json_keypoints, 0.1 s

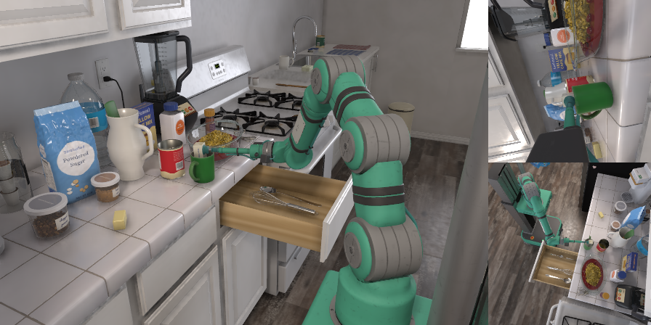R 682 -343 1039, 98 20 -6, -6 -2 -100, 40. Camera 1 684 1553, 42 -81 -42, -89 -45 -2
{"arm": {"points": [564.5, -367.8, 1046.5, 683.6, -342.8, 1068.9, 679.9, -343.8, 1009.0]}}

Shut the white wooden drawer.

{"arm": {"points": [560.8, -368.9, 1049.5, 679.9, -343.8, 1071.8, 676.2, -344.9, 1011.9]}}
